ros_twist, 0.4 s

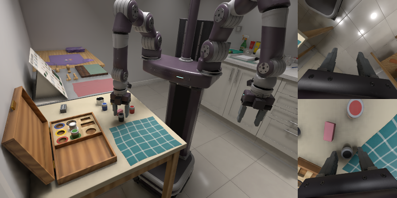R 391 -128 47, 0 0 -100, -42 91 0, 54. L 218 427 169, -1 -1 -100, -29 96 0, 54. Base. Camera 909 404 532, -73 -50 -47, -59 80 6

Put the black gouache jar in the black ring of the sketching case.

right_twist: {linear: {x: 0.000, y: -0.001, z: -0.021}, angular: {x: 0.00, y: 0.00, z: 0.00}}
right_gripper: {position: 0.054}
left_twist: {linear: {x: 0.000, y: 0.000, z: 0.000}, angular: {x: 0.00, y: 0.00, z: 0.00}}
left_gripper: {position: 0.054}
cmd_vel: {linear: {x: 0.000, y: 0.000}, angular: {z: 0.000}}
